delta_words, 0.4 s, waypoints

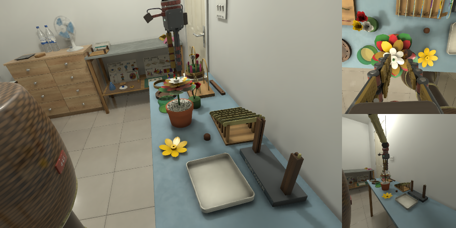R -3 215 683, 0 100 -1, 22 -1 -98, 33. Camera 489, -7 54 84, 99 12 0

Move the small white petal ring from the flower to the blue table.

R left 9 down 46 away 13 tipaway 0
